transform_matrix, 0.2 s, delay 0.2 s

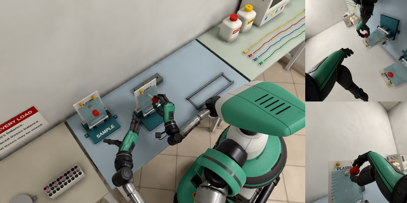R 503 62 189, 95 -18 -25, 8 -64 76, 26, tips 16 27 124, 25 67 126, 6 68 125, -10 42 56, -22 41 51. L 468 328 326, 95 -18 -25, 19 98 1, 96, tips 15 27 114, 21 -121 115, 4 -122 115, -13 -122 112, -28 -117 92. Base. Camera 79 531 1201, 36 -38 -85, -76 -65 -3
right matrix: 0.297 0.083 0.951 0.503 0.748 -0.639 -0.178 0.062 0.593 0.765 -0.252 0.189; gripper: 0.026; thumb: 0.016 0.027 0.124; index: 0.025 0.067 0.126; middle: 0.006 0.068 0.125; ring: -0.010 0.042 0.056; little: -0.022 0.041 0.051
left matrix: -0.245 0.188 0.951 0.468 0.053 0.982 -0.180 0.328 -0.968 0.006 -0.250 0.326; gripper: 0.096; thumb: 0.015 0.027 0.114; index: 0.021 -0.121 0.115; middle: 0.004 -0.122 0.115; ring: -0.013 -0.122 0.112; little: -0.028 -0.117 0.092
base: 0.000 0.000 0.000

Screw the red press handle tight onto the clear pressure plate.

right matrix: 0.147 0.273 0.951 0.504 0.979 0.098 -0.180 0.060 -0.142 0.957 -0.253 0.188; gripper: 0.036; thumb: 0.015 0.021 0.124; index: 0.024 0.072 0.126; middle: 0.006 0.072 0.125; ring: -0.010 0.041 0.062; little: -0.022 0.040 0.054
left matrix: -0.244 0.187 0.951 0.468 0.053 0.982 -0.180 0.327 -0.968 0.007 -0.250 0.327; thumb: 0.015 0.028 0.113; ring: -0.013 -0.123 0.112; little: -0.029 -0.118 0.092
